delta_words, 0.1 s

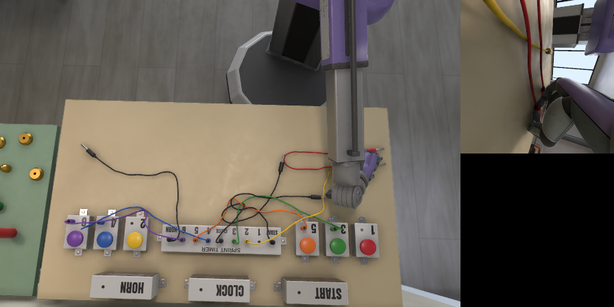R 466 1117 219, 75 66 0, 0 0 100, 0, tips 18 35 104, 19 58 103, 7 34 82, -8 30 74, -17 31 65. Base. Camera 1120, 0 97 23, 100 0 0

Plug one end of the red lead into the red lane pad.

R up 4 open 1t502517489i504484490m500498496r500499496l501500496 B500500500
